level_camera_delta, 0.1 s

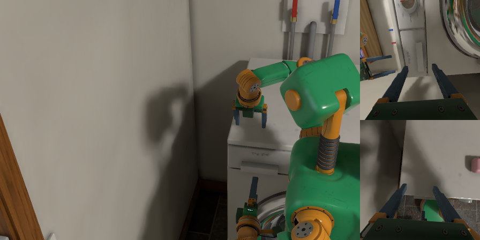R 170 922 1221, 10 92 38, 97 0 -26, 72. L 169 1072 1074, 23 0 97, 1 100 0, 65. Camera 1827, -4 59 81, 100 6 0

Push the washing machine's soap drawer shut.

done
